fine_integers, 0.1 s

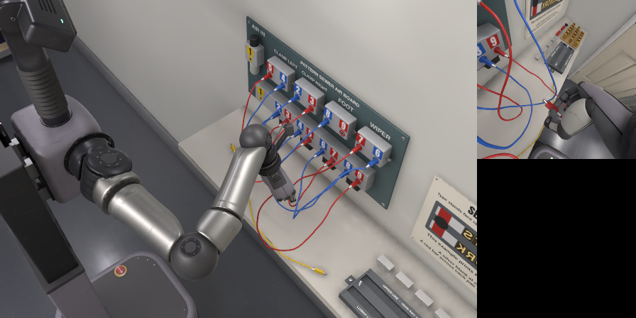R 423 -343 201, 31 29 -91, -11 -93 -34, 1, tips 16 29 90, 16 47 92, 5 38 53, -9 37 47. Base. Camera -102 -914 1269, 36 52 -77, 80 -60 -4
42336,-34350,20080,-27736,2343,-4110,69,1578,2921,8984,1551,4704,9159,530,3797,5266,-914,3683,4685,0,0,0

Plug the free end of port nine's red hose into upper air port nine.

47261,-34058,23498,-27788,2740,-4013,0,1878,5021,7584,2051,2804,7559,531,3798,5281,-914,3680,4695,10,4,5
